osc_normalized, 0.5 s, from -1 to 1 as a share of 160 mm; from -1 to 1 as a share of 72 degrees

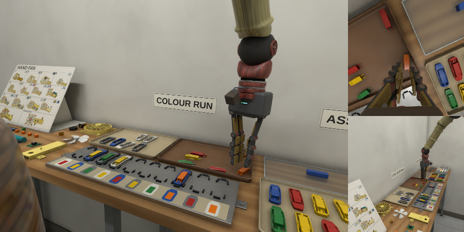R 607 -238 49, -1 0 -100, -40 -92 0, 17. Base. Camera 85 -257 267, 90 38 -22, 40 -92 4

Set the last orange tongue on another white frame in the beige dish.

[0.002, -0.015, -0.053, 0.000, 0.000, 0.000, 0.75, 0.000, 0.000, 0.000]
